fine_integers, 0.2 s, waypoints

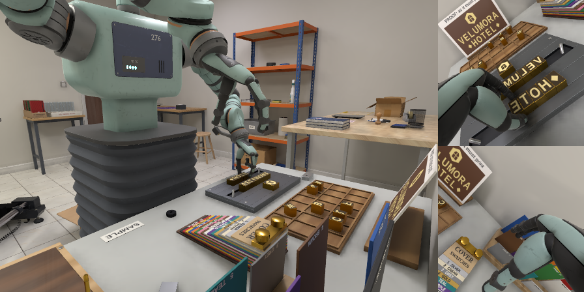R 467 -86 250, 0 0 -100, 100 0 0, 81, tips 13 -10 103, 18 89 104, 3 90 105. L 270 225 35, 0 -23 -97, -100 1 0, 17, tips 12 -19 104, 12 -59 105, 5 -37 55. Base. Camera 713 -421 303, -64 74 -22, 76 65 0
46719,-8551,25032,-22205,-22214,47,8060,1259,-1033,10330,1784,8898,10428,338,8962,10528,27020,22522,3539,20855,-21115,2494,1696,1217,-1856,10435,1241,-5944,10511,533,-3678,5521,0,0,0

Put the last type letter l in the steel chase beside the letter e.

46735,-8592,25026,-22216,-22204,28,8060,1258,-1031,10331,1785,8896,10429,337,8961,10529,28430,22413,5539,20849,-21118,2498,1744,1237,-1910,10442,1236,-5931,10507,533,-3635,6074,86,27,2
